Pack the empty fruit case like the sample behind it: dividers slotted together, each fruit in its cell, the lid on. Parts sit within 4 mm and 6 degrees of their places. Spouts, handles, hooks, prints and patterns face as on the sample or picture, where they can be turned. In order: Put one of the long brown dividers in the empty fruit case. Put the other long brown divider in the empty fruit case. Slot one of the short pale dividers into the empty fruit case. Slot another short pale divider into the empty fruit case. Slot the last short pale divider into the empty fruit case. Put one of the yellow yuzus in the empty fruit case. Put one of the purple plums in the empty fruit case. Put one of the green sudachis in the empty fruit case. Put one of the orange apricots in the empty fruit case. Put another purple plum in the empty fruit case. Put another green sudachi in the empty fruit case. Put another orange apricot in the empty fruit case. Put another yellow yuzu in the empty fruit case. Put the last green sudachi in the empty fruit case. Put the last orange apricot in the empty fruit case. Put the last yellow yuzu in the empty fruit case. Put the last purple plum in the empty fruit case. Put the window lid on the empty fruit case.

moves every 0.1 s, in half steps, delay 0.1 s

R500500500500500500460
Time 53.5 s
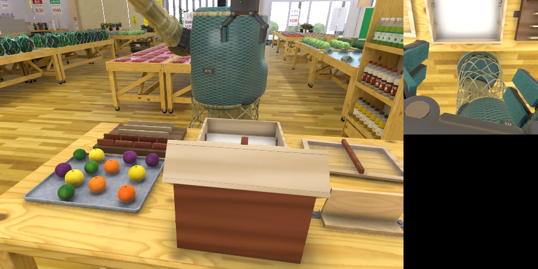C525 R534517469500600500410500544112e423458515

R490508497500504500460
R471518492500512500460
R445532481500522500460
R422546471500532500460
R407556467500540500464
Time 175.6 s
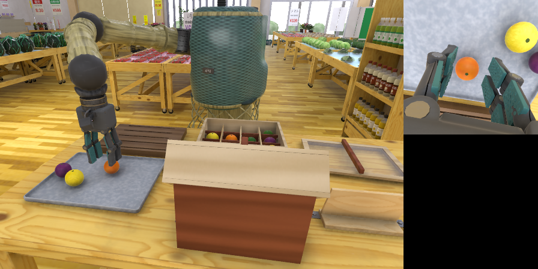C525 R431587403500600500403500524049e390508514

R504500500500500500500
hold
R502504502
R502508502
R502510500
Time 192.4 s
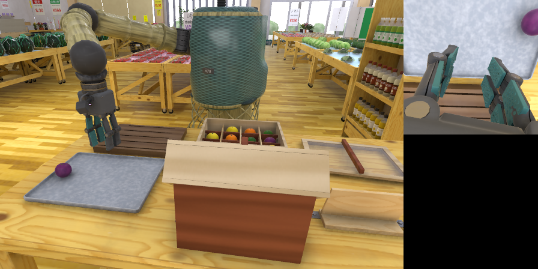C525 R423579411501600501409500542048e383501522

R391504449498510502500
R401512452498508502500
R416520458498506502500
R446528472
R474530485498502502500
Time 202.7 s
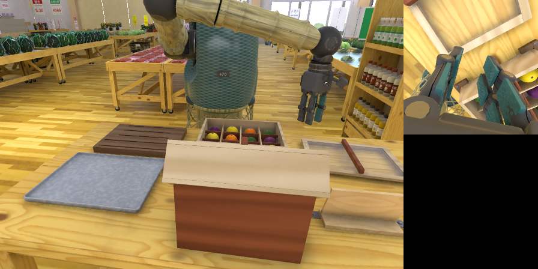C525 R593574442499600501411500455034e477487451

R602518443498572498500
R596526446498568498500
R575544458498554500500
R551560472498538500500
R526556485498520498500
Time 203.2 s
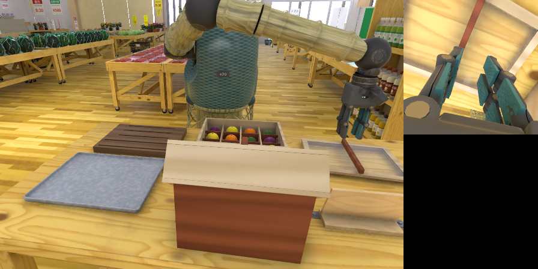C525 R619583428499600501402499518034e508497454

R509542493
R500520498498502498500
hold
hold
R500500500
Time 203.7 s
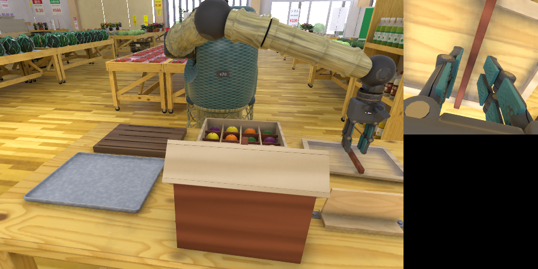C525 R622590426500600500403500524034e509500454

hold
R500504500
R500508500e504498501
R500512500
R500512500
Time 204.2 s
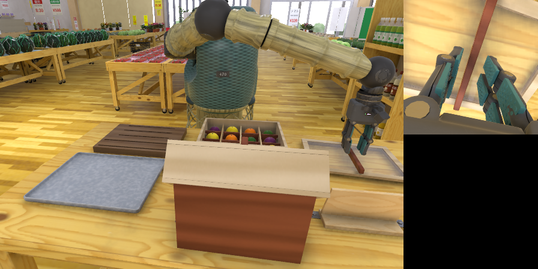C525 R622592426500600500403500524034e510500454

R500512500
R500510500
R500510502
R500510502
R500510500
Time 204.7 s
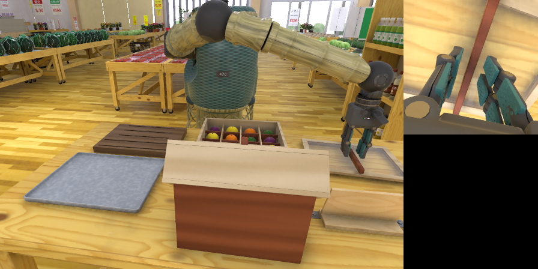C525 R622595426500600500403500524034e510502454

R500510500
hold
hold
R500500500500500500466
R500500500
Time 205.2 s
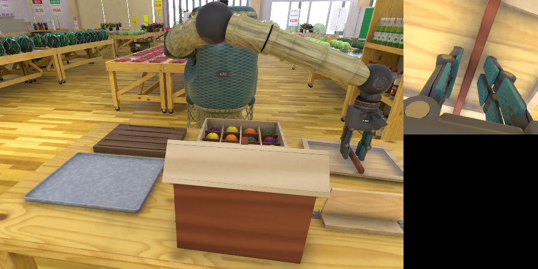C525 R622596426500600500403500524029e510503453

hold
hold
hold
hold
R500480500
R500460500
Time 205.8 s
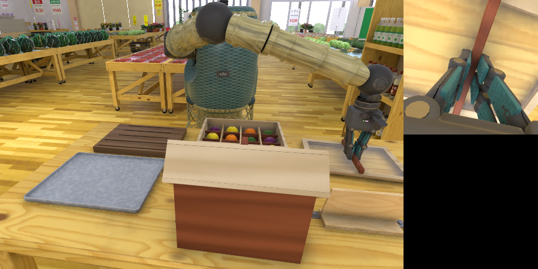C525 R622596426500600500403500524012e510503453

R498434500
R490416503
R465410508500498500500
R434420516e430436501
R408450523500498500500e405444498
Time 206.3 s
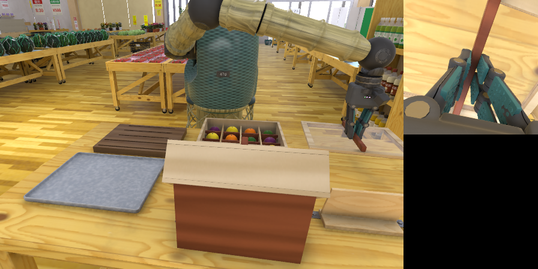C525 R614575428500600499403500523012e500489454

R391480528e393460495
R383496529502496502500e387470496
R381498531502496502500e385476500
R381500531502496502500e388478506
R381500531e389480512
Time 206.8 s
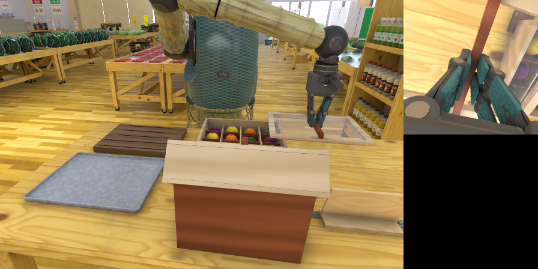C525 R583572435500600499402500520012e470480454

R383500531502498502500e389482516
R383502531502496502500e390486520
R383500529
R385500530500496502500
R391502530
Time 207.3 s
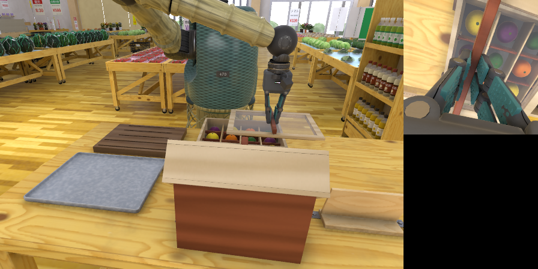C525 R555572442500600499402500518012e445476458

R402502526502498502500
R428504517
R453506512
R479506507
hold
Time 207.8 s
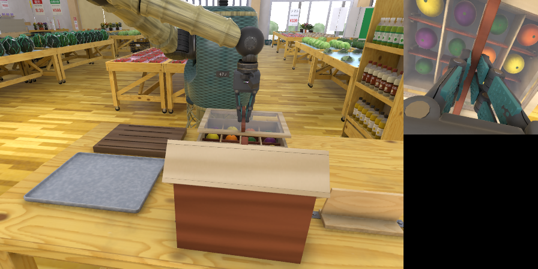C525 R535573447500600500401500516012e424476465

R500500502500498500500
hold
hold
R500514498
R500528498
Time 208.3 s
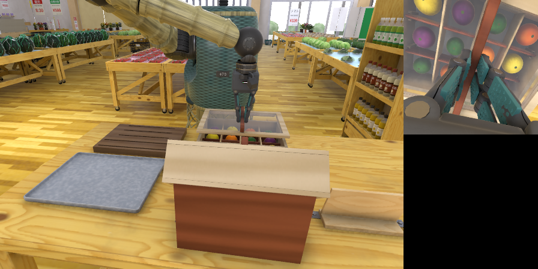C525 R535575447500600500401499516012e423477465

R500530498
R500524500
R500518502
R500512500
R500506500
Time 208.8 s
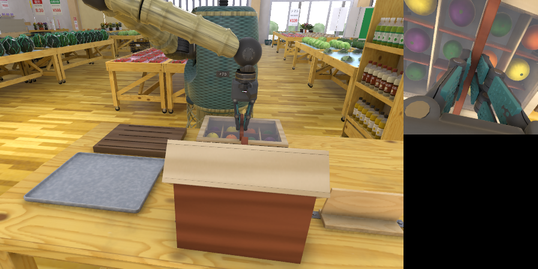C525 R535581447500600500401499515012e424480463

hold
hold
R500498500
hold
hold
hold
R500500500500500500514
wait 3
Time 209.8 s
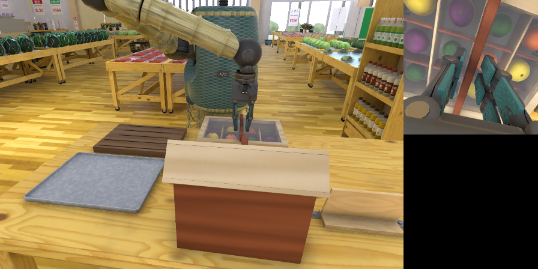C525 R534581447500600500401500516026e424480463

R502492502
R502474502
R501450506
R502424520
R506406533500500500540
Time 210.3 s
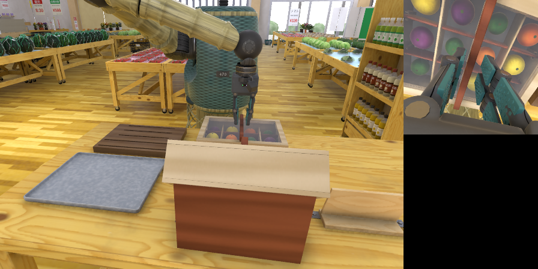C525 R535573448500600500401500516026e423477465

R509402541502500500540
R509412539502500500540
R506438532500500502540
R502462520500500502540
R503484508502500500532
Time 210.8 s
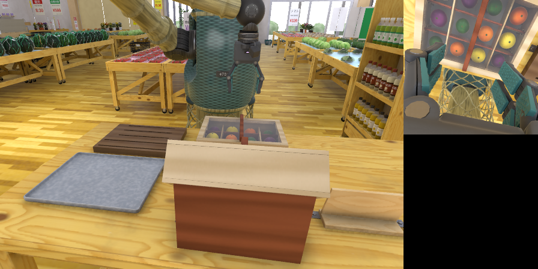C525 R536551458499600500401499515103e421464473

hold
hold
hold
hold
hold
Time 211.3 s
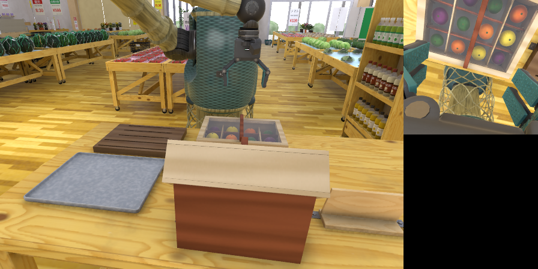C525 R537550458500600501401500516112e421464473

hold
hold
hold
hold
hold
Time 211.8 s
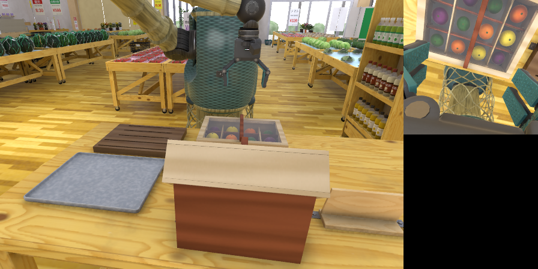C525 R537550458500600501401500516112e421464473

hold
hold
hold
hold
hold
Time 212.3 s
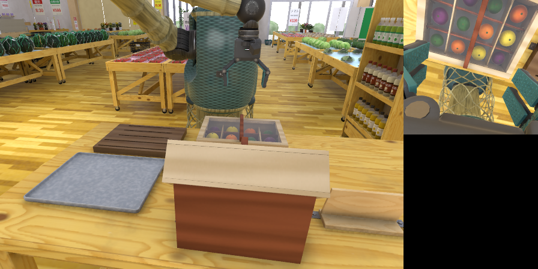C525 R536550458500600501401500516112e421464473

done
